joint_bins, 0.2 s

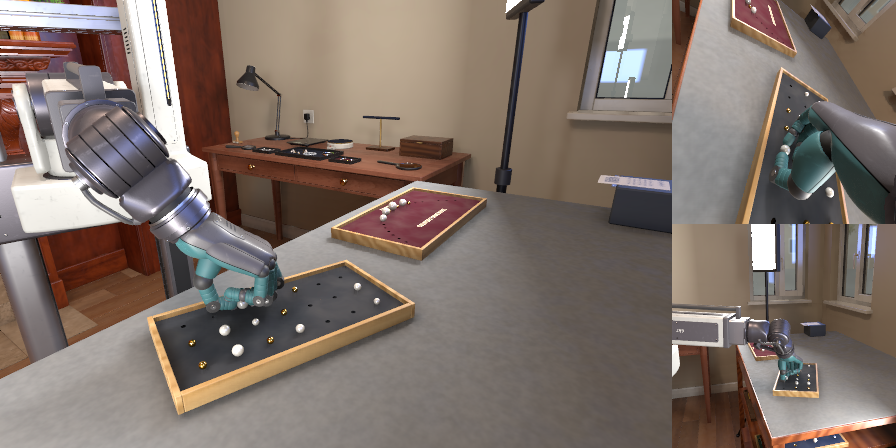R joints 0 87 29 33 -78 -76, 574 101 10, -2 -5 -100, 31 95 -5, 0, tips 18 33 104, 19 59 104, 7 36 86, -9 32 78, -19 32 70. Torso joints 601. Camera 998 -50 282, -77 53 -34, 57 82 -2

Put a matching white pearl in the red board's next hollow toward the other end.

128 128 128 128 128 128 0 128 130 128 128 127 128 128 127 126 128 128 126 129 127 126 128
